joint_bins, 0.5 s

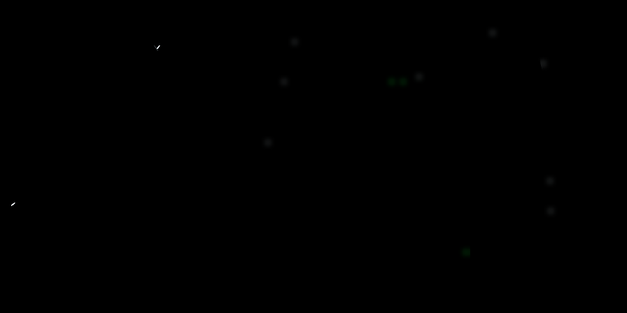R joints 40 13 98 62 105 77, 516 -288 556, 35 81 -46, 93 -36 8, 116. L joints -8 -3 114 -39 65 153, 545 259 410, 50 50 -71, -50 -50 -71, 116. Torso joints 189. Camera 764 -463 723, -4 78 -63, 98 15 13

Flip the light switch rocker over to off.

done
